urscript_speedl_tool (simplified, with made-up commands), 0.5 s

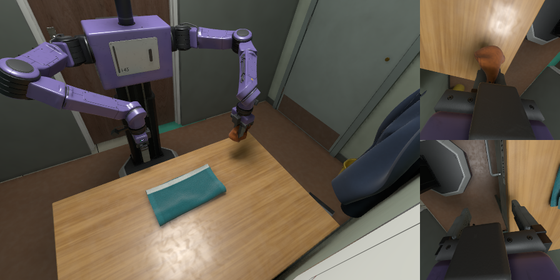R -245 727 616, 3 100 -7, 51 -8 -86, 94. L 185 646 691, 0 100 0, -60 0 80, 18. Base. Camera 1597, 6 71 70, 100 -8 0

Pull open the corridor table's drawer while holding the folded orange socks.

right: speedl(in_tool([0.156, -0.053, 0.096, -0.23, -0.01, 0.02]), a=5)
right: rq_move(0)
left: speedl(in_tool([0.000, 0.000, 0.000, 0.00, 0.00, 0.00]), a=5)
left: rq_move(231)
set_base([0.000, 0.000, 0.000])
